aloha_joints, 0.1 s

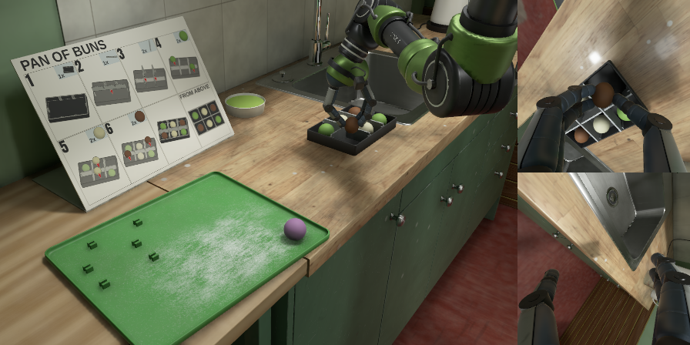R joints 11 -5 113 0 -109 -1, 508 -299 128, 63 -11 -77, 76 -13 64, 126, tips 0 -75 146, 12 74 147, -12 74 147. L joints -15 5 95 -31 -96 -100, 495 150 69, -5 -14 -99, 34 93 -15, 22, tips 0 20 145, 12 -20 147, -12 -19 146. Torso joints 818. Base. Camera -366 783 540, 78 -37 -50, -43 -90 -1
[-0.256, 0.088, 1.657, -0.548, -1.667, -1.746, 0.18, 0.000, 0.020, 0.145, 0.012, -0.020, 0.147, -0.012, -0.019, 0.146, 0.183, -0.081, 1.975, -0.001, -1.894, -0.009, 1.00, 0.000, -0.075, 0.146, 0.012, 0.074, 0.147, -0.012, 0.074, 0.147, 0.818, 0.000, 0.000, 0.000]

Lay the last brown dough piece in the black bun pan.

[-0.255, 0.086, 1.622, -0.547, -1.635, -1.729, 0.06, 0.000, 0.013, 0.143, 0.012, -0.014, 0.145, -0.012, -0.013, 0.145, 0.183, -0.082, 1.975, -0.001, -1.894, -0.009, 1.00, 0.000, -0.075, 0.146, 0.012, 0.074, 0.147, -0.012, 0.074, 0.147, 0.818, 0.000, 0.000, 0.000]
